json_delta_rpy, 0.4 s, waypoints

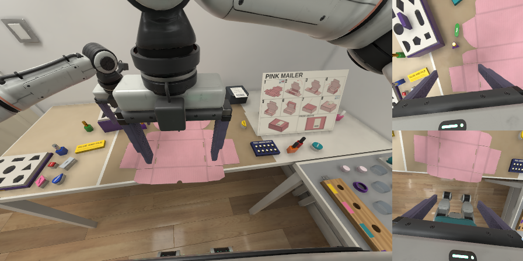R 305 18 1077, 0 0 -100, 0 -100 0, 128. L 573 246 939, 13 7 -99, 0 -100 -8, 128. Base. Head -3 47. Camera 150 -5 1317, 68 -4 -73, -5 -100 0

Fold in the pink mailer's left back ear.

{"right": {"position": {"x": -0.1, "y": 0.2, "z": -0.1}, "grip": 0.69}, "left": {"position": {"x": -0.2, "y": 0.3, "z": 0.0}, "rotation": {"roll": -0.1, "pitch": -0.5, "yaw": 0.0}, "grip": 0.69}, "head": {"pan": 0.1, "tilt": 0.0}}
